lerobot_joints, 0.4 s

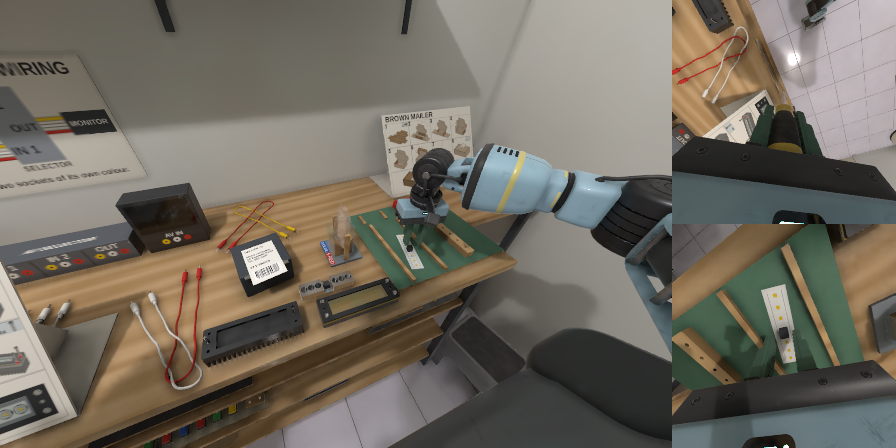R joints 116 59 -93 91 -90 86 -133, 533 -385 55, -1 0 -100, 27 96 0, 25. L joints 156 71 -98 127 118 -105 114, 348 319 260, 1 0 -100, -82 57 -1, 29. Torso joints 407. Base. Head -21 39. Camera 193 -31 473, 72 -28 -63, -36 -93 0
{"right_j1.pos": 115.9, "right_j2.pos": 59.3, "right_j3.pos": -93.3, "right_j4.pos": 91.4, "right_j5.pos": -90.1, "right_j6.pos": 86.3, "right_j7.pos": -132.5, "right_grip.pos": 22, "left_j1.pos": 155.6, "left_j2.pos": 70.7, "left_j3.pos": -97.5, "left_j4.pos": 126.6, "left_j5.pos": 118.1, "left_j6.pos": -105.1, "left_j7.pos": 113.8, "left_grip.pos": 26, "t1.pos": 406.6, "forward.pos": 0.0, "left.pos": 0.0, "turn_left.pos": 0.0, "pan.pos": -21.1, "tilt.pos": 39.2}

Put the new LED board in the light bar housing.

{"right_j1.pos": 113.7, "right_j2.pos": 58.7, "right_j3.pos": -93.8, "right_j4.pos": 90.0, "right_j5.pos": -91.3, "right_j6.pos": 83.8, "right_j7.pos": -133.1, "right_grip.pos": 22, "left_j1.pos": 155.7, "left_j2.pos": 70.7, "left_j3.pos": -97.5, "left_j4.pos": 126.6, "left_j5.pos": 118.1, "left_j6.pos": -105.1, "left_j7.pos": 113.8, "left_grip.pos": 0, "t1.pos": 406.7, "forward.pos": 0.0, "left.pos": 0.0, "turn_left.pos": 0.0, "pan.pos": -21.1, "tilt.pos": 39.2}
